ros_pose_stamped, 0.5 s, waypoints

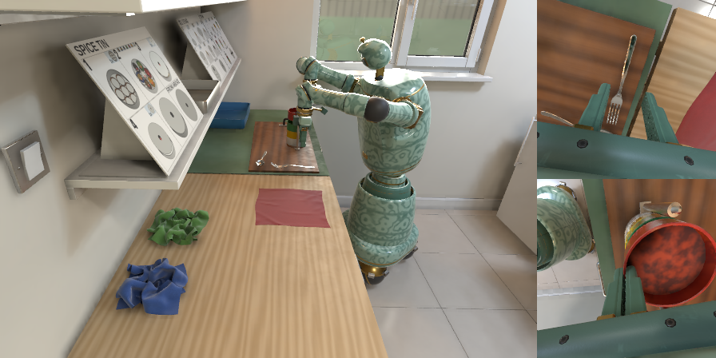R 473 -64 188, 0 0 -100, 100 -7 0, 2. L 571 197 134, 0 -1 -100, 18 98 -1, 40. Base. Camera 984 1498 676, -18 -86 -47, -98 19 2
right_pose: {position: {x: 0.4725, y: -0.0638, z: 0.1880}, orientation: {x: 0.730, y: 0.684, z: -0.002, w: 0.002}}
right_gripper: {position: 0.0017}
left_pose: {position: {x: 0.5707, y: 0.1965, z: 0.1341}, orientation: {x: -0.088, y: -0.996, z: 0.005, w: 0.001}}
left_gripper: {position: 0.0404}
base: {forward: 0.0000, left: 0.0000, turn_left: 0.000}

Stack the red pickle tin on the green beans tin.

right_pose: {position: {x: 0.4735, y: -0.0642, z: 0.1817}, orientation: {x: 0.730, y: 0.684, z: 0.000, w: 0.005}}
right_gripper: {position: 0.0000}
left_pose: {position: {x: 0.5707, y: 0.1966, z: 0.1341}, orientation: {x: -0.088, y: -0.996, z: 0.005, w: 0.001}}
